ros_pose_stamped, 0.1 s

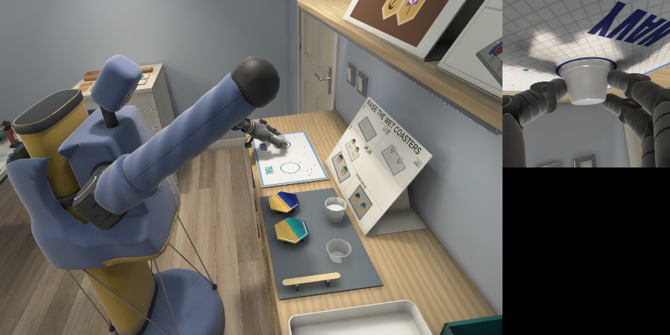R 606 302 39, 64 46 -62, -49 86 13, 42, tips 0 -33 176, 15 32 178, -15 31 178. Base. Camera 574 -976 746, -7 83 -55, 100 2 -8
pose: {position: {x: 0.6057, y: 0.3019, z: 0.0390}, orientation: {x: -0.201, y: 0.877, z: 0.169, w: 0.403}}
gripper: {position: 0.0418}
thumb: {thumb_x: 0.0000, thumb_y: -0.0325, thumb_z: 0.1764}
index: {index_x: 0.0152, index_y: 0.0325, index_z: 0.1779}
middle: {middle_x: -0.0152, middle_y: 0.0310, middle_z: 0.1778}
base: {forward: 0.0000, left: 0.0000, turn_left: 0.000}

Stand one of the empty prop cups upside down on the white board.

pose: {position: {x: 0.6054, y: 0.3025, z: 0.0391}, orientation: {x: -0.201, y: 0.877, z: 0.169, w: 0.403}}
gripper: {position: 0.0269}
thumb: {thumb_x: 0.0000, thumb_y: -0.0285, thumb_z: 0.1754}
index: {index_x: 0.0152, index_y: 0.0295, index_z: 0.1769}
middle: {middle_x: -0.0152, middle_y: 0.0280, middle_z: 0.1768}
base: {forward: 0.0000, left: 0.0002, turn_left: 0.000}
